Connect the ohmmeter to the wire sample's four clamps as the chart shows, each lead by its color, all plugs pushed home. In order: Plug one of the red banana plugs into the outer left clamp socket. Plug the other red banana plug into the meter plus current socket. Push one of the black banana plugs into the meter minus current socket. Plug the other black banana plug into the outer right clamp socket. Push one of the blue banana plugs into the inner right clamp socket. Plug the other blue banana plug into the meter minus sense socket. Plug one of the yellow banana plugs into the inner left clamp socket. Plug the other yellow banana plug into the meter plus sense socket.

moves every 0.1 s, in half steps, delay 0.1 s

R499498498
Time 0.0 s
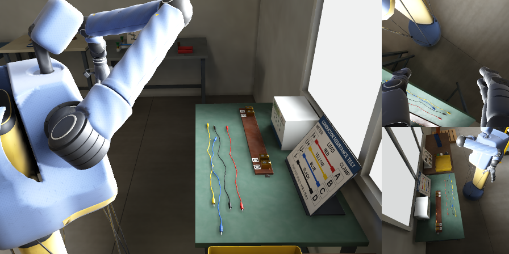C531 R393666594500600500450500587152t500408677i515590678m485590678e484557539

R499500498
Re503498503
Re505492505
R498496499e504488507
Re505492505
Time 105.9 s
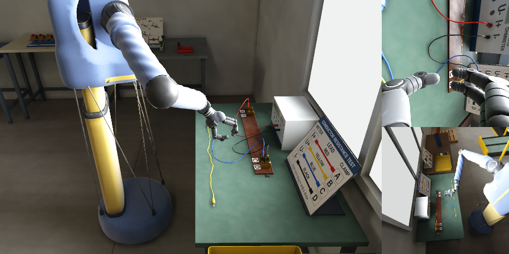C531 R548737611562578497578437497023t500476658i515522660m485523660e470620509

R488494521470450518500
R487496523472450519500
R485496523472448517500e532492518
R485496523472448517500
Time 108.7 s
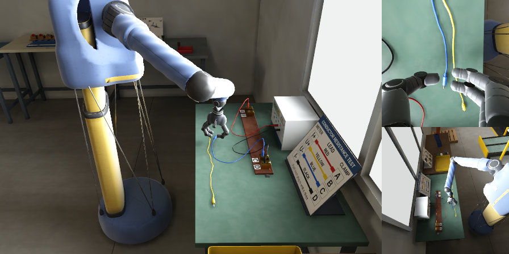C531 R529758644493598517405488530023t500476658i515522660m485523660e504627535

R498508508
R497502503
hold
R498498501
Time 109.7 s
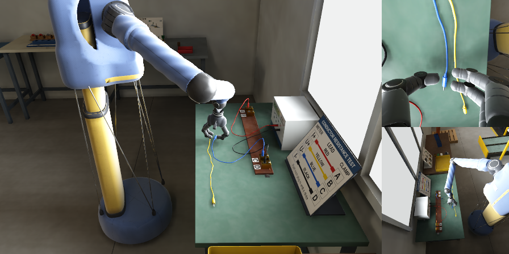C531 R529761645493598517405488530023t500476658i515522660m485523660e506630538

R500506508
R499506510
R497506510
R497506510
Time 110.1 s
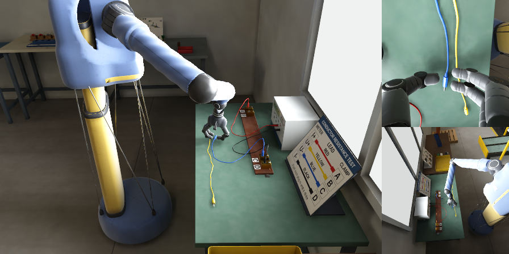C531 R529763647493598517405488530023t500476658i515522660m485523660e506631539

R500504508
R500504508
R498504508
R498504506
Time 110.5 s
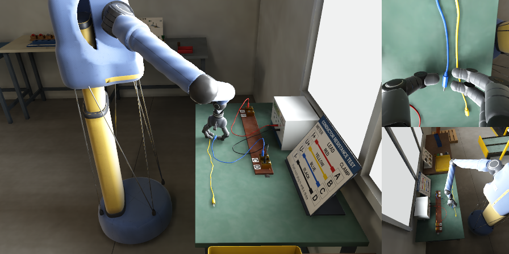C531 R530765649493598517405488530023t500476658i515522660m485523660e507633541

R498502506
R498502506
R498502508
R498504506
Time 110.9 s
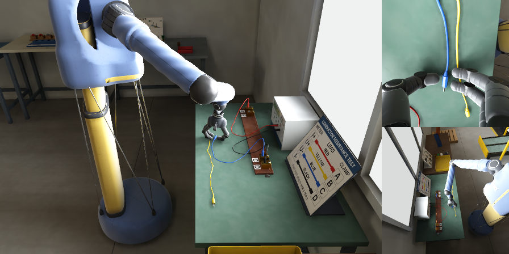C531 R530766649493598517405488530023t500476658i515522660m485523660e508634542

R498504506
R498496501
Rt500499501
Rt500499501
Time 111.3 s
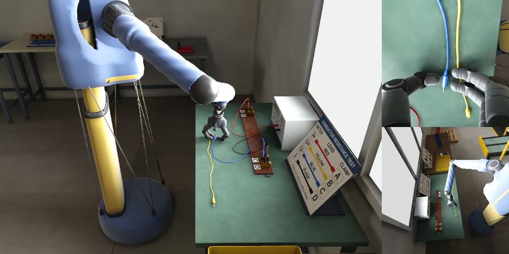C531 R530766650493598517405488530023t500477658i515522660m485523660e508634543

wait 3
R498498499t500502500i500499500m500499500
Rt500505500i500495500m500495500
hold
Rt500504500i500495500m500495500
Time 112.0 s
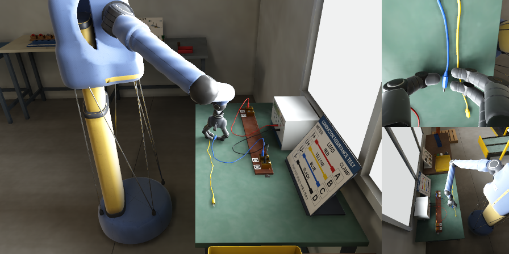C531 R530766650493598517405488530018t500479659i515520660m485520660e508634542

Rt500503500i500495500m500495500
Rt500503500i500495500m500495500
Rt500503500i500495500m500495500
Rt500504500i500495500m500495500
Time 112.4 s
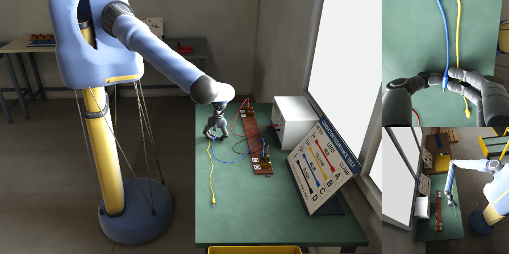C531 R530766650493598517405488530008t500483659i515514660m485514660e508634542

Rt500504500i500495500m500495500
R498498499t500499500i500495500m500501500
Rt500503498i500497498m500497498
Rt500508495i500494496m500493496
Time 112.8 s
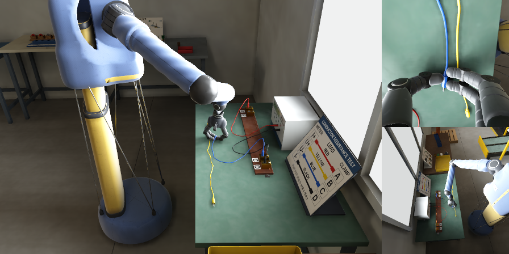C531 R530766650493598517405488530005t500484659i515510661m485513661e508634542

Rt500506497i500497498m500494498
hold
Rt500506497i500496498
Rm500494497
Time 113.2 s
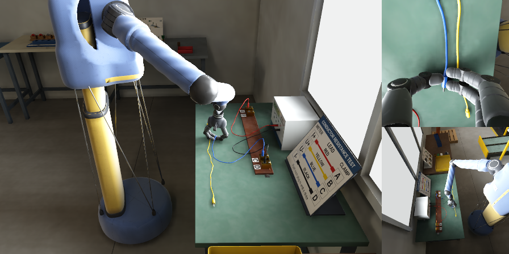C531 R530766649493598517405488530004t500485659i515510660m485512661e508634542

R498496501t500507496i500495497m500493497
R498486501
R498472501
R499454502t500509495i500494497m500492496
R503438503498502499500
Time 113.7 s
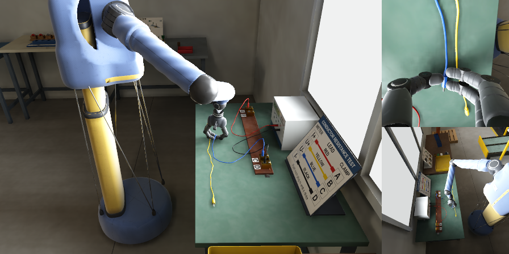C531 R530764649493598517405488530003t500485659i515510660m485512661e507633541

R523430507494512500500
R547430511488526499500t500510494i500493496m500491495
R574436517484540498500e548474543
R590450519480550498500t500511494i500492496m500490495
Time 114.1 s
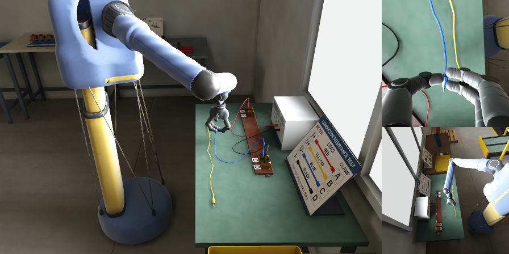C531 R535750650495599514408490539003t500485659i515510660m485512661e511627542

R596462519478554496500
R596474521477554493500t500512493m500489494e564488583
R596484521478554490500t500513492i500491495e572466591
R596490521479554488500e579440602
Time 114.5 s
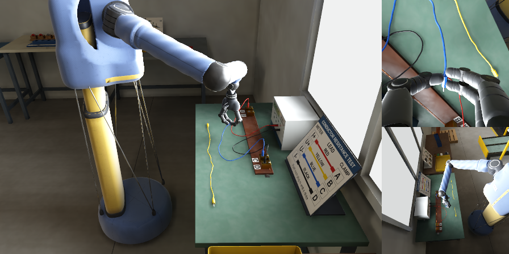C531 R555742653501600501429500571003t500485659i515509660m485512661e523624556

R596494519479556486500t500514491m500488493e577430609
R598494520482556482500e571426616
R596496519483554481500e562434619
R597496517483550479500e546464609
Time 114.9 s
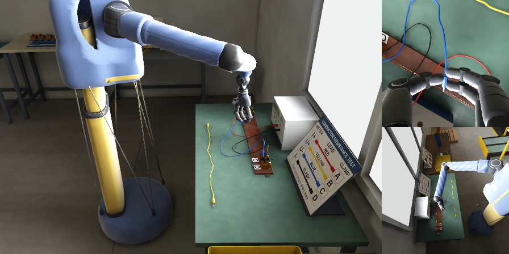C531 R576742657507599486464516592003t500485659i515509660m485512661e538610578

R598498515487542482500e531500596
R591502509490532485500e519516578
R577506507494518490500e511514555
R555508503e507512540
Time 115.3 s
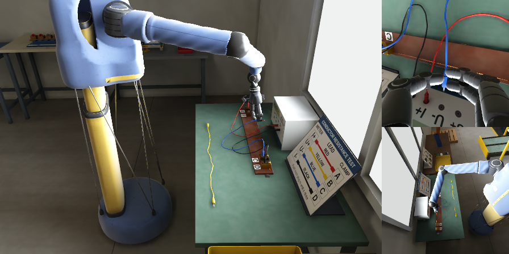C531 R597742660512596474496527596003t500485659i515509660m485512661e545606598

R535504502
R520500502
R510500503501500498500
hold
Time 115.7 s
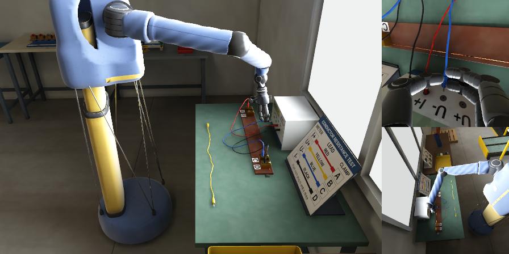C531 R606744660513595472499528596003t500485659i515509660m485512661e547607604

hold
hold
hold
R500496500
R504494501
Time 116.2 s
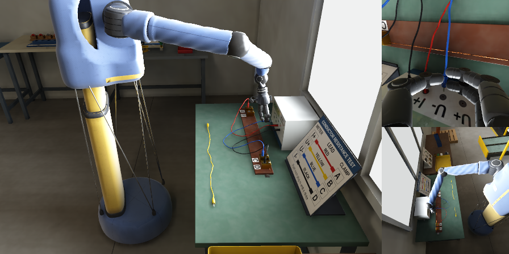C531 R607744660513595473500528596003t500485659i515509660m485512661e547608604

R508492502
R510492503
R508494500
R508494500
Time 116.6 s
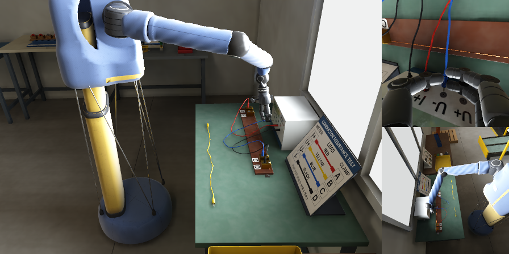C531 R608743660513595473500528596003t500485659i515509660m485512661e547607605

R506496502
R506498502
R504502499
R504502499
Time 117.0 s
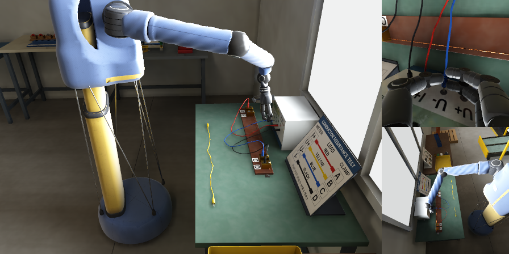C531 R610743660513595473500528596003t500485659i515509660m485512661e547608606

R504502499
R504498501
R503496503
R504494501
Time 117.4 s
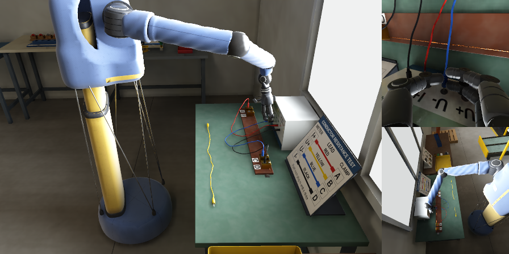C531 R612744660513595473500528596003t500485659i515509660m485512661e547608606

R504496501
hold
hold
R504496501
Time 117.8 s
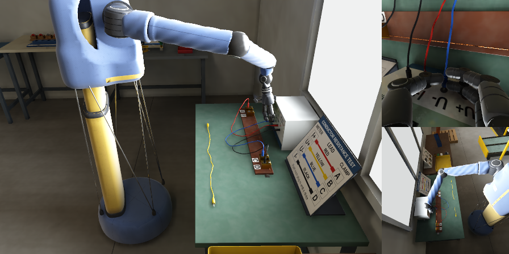C531 R613744660513595473500528596003t500485659i515510660m485513661e547608607

R510496501
R514496502
R512496501
R512496501
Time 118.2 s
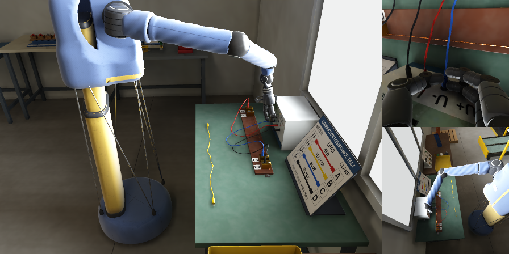C531 R615744660513595473500528596003t500485659i515510660m485513661e547608608

R514496502
R512496501
R510496501
hold
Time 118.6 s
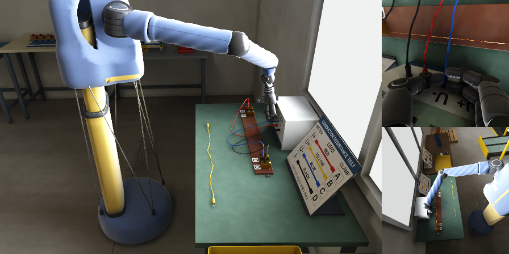C531 R616744660513595473500528596003t500485659i515510660m485513661e547609609

hold
R502496501
R498496501
hold
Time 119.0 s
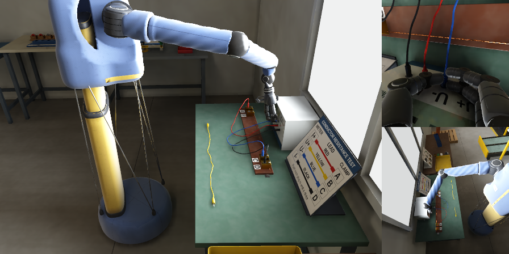C531 R616744660513595473500528596003t500485659i515510660m485513661e547609609

R496496501
hold
hold
Rt500512492i500492495m500489494
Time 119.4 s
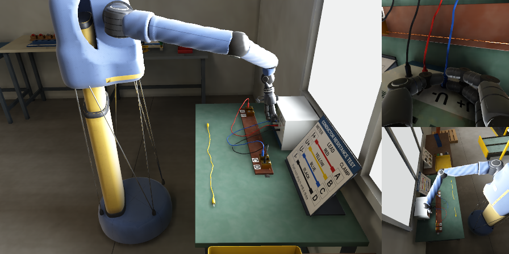C531 R616744660513595473500528596003t500485659i515510660m485513661e547609608

R498496501t500504497i500500498m500497497
Rt500494500i500509500m500506499
R498494501t500491499i500511500m500509499
Rt500490500i500511501m500510500
Rt500495500i500506501m500506500
R497496503t500499500m500502500
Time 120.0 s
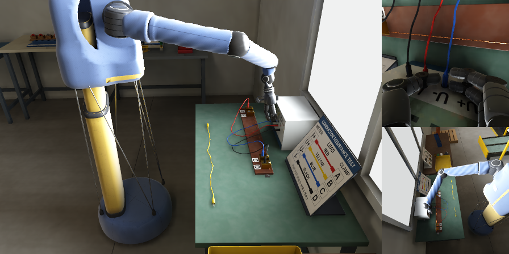C531 R616743659513595473500528596019t500478659i515520660m485520660e547608608

hold
hold
hold
R495480505t500498500i500502500m500501500
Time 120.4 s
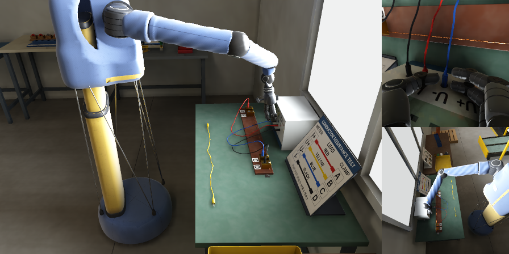C531 R616743660513595473500528596023t500477659i515522660m485522660e547608608

R485464510
R464448517500496500500t500499500e503466488
R440446520501490504500e505442489
R413462521503476511500e501448475
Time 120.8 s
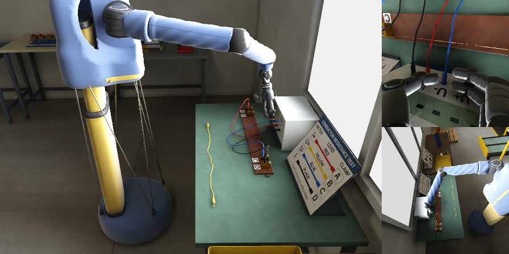C531 R611736662514595473497527596026t500475658i515524660m485523660e548604606

R393488517506462516500e494474461
R384506515507454519500e489496451
R384510515507450519500e487502451
R385512517509448519500e486504452
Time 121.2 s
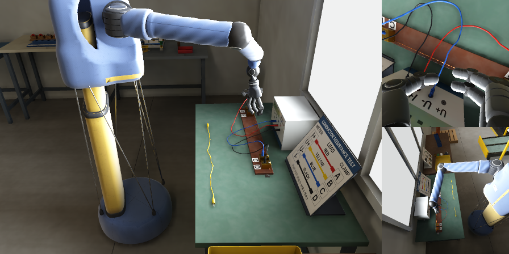C531 R590734666511597480469522592025t500475658i515524660m485523660e547596598

R389510518512448518500e487502457
R395504518512448516500e483510449
R399502517513446514500e481522451
R404504514513446514500e481518451
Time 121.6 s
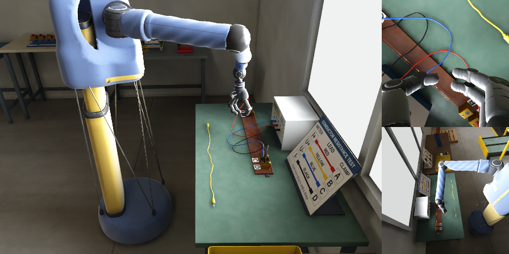C531 R567736670506599491434511574025t500475658i515524660m485523660e544596588

R404512516513446512500e483516458
R402520516514444510500e484518462
R399528517514444508500e485522467
R399540517517446507500e482534468
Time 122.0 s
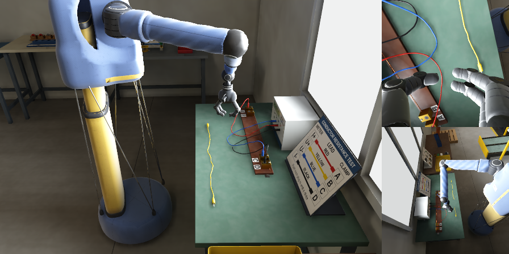C531 R547740673501600501409500543025t500475658i515524660m485523660e541599580

R397548519517448505500e481544472
R405554519515452504500e483548479
R415558522514458502500e486552490
R445556526510474501500e493548504
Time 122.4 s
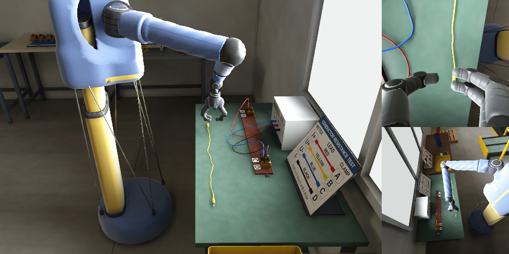C531 R527750677495599510400495507025t500475658i515524660m485523660e538607576

R470552525506488502500e496544513
R488536520e499528512
R494522513
R496508507
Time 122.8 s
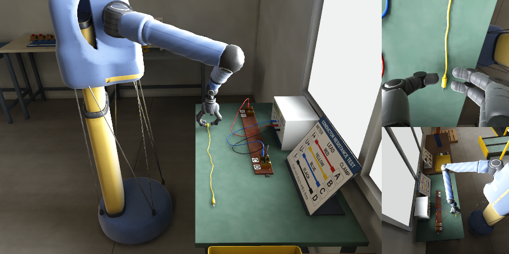C531 R521760681493599513400494498025t500475658i515524660m485523660e538615580

R497502503
hold
hold
hold
hold
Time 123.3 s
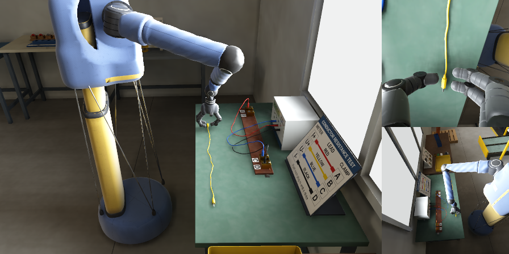C531 R521761682494599514400494498025t500475658i515524660m485523660e538617580

hold
R499498502
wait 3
R499498504
R498502508
R499504510
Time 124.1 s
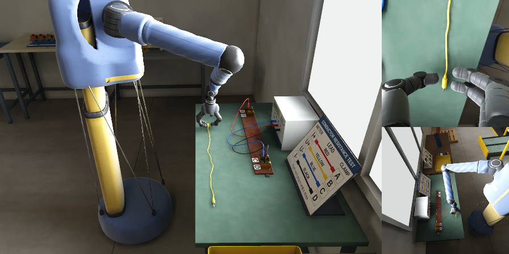C531 R521761682494599514400494498025t500475658i515524660m485523660e538617581

R499504512
R497506510
R495506509
R496506507
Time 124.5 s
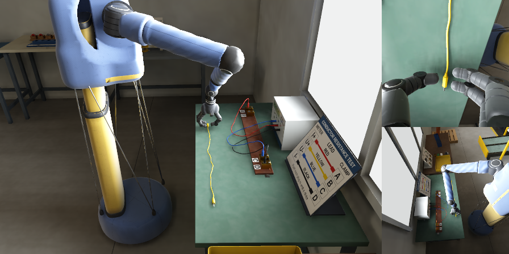C531 R521763684494599514400494498025t500475658i515524660m485523660e538618583

R497506510
R497508510
R495506509
R496504507
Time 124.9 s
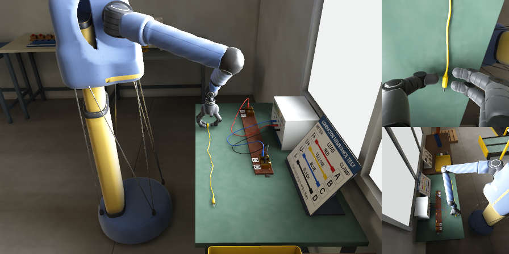C531 R521765686494599514400494498025t500475658i515524660m485523660e538620584

R496504507
R496504505
R496502505
R498502506
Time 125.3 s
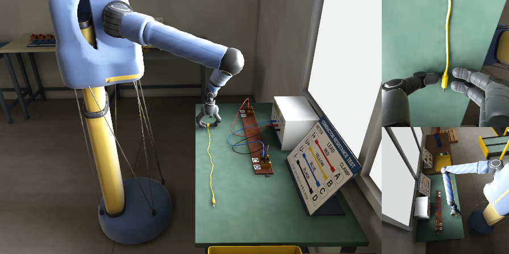C531 R521766687494599514400494498025t500475658i515524660m485523660e539621586

R498502508
R498504506
R498498499
hold
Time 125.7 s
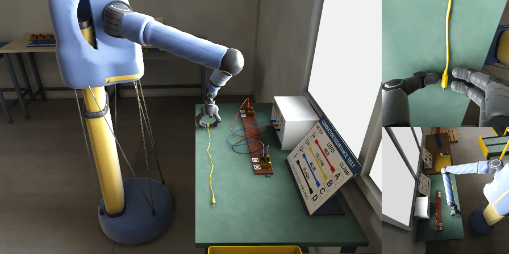C531 R521767688494599514400494498025t500476658i515523659m485523660e539622587

hold
hold
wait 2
R498496499t500505500i500495500m500495500
hold
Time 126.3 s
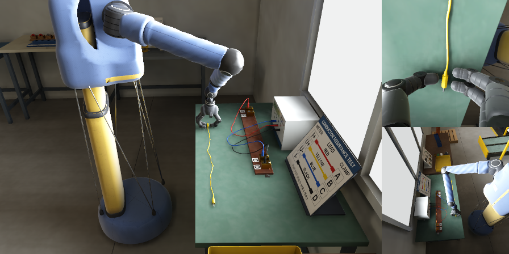C531 R521767687494599514400494498025t500475658i515524660m485523660e539622586

R498496499t500505500i500495500m500495500
Rt500503500i500495500m500495500
Rt500502500i500495500m500495500
Rt500503500i500495500m500495500
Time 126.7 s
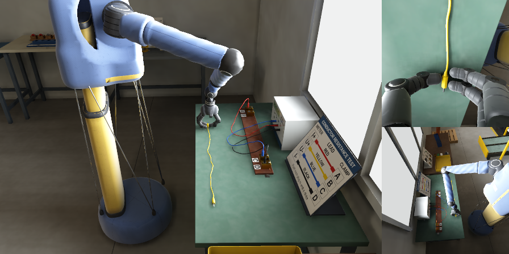C531 R521766687494599514400494498013t500481658i515517660m485517660e539621586

Rt500503500i500495500m500495500
Rt500504500i500495500m500495500
Rt500504500i500495500m500495500
Rt500499500i500495500m500500499
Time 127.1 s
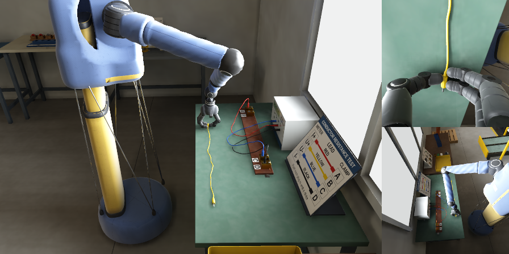C531 R521766687494599514400494498005t500484659i515512660m485512661e539621586

Rt500502498i500498498m500497498
Rt500508495i500494496m500493496
Rt500507497i500496498m500494498
Rt500506497i500497498m500495498
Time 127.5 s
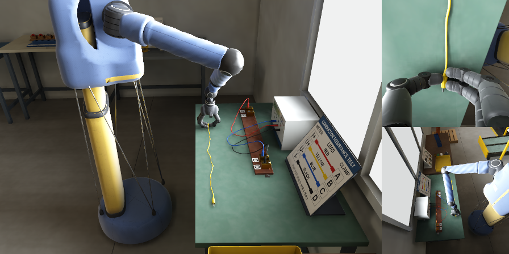C531 R521766687494599514400494498004t500484659i515510660m485512660e539621586

hold
Rt500506497i500496498m500494497
R498496501t500507497
R498486501
R498470501t500508496i500495497m500492496
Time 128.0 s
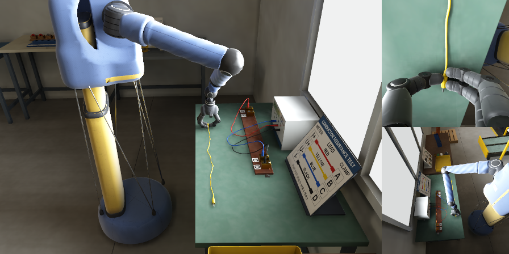C531 R521766687494599514400494498003t500484659i515510660m485512661e539621586

R498452501
R499438502501502498500t500509495i500494497m500491496
R507436504501518496500
R518442509504538495500i500493496m500490495e496474476
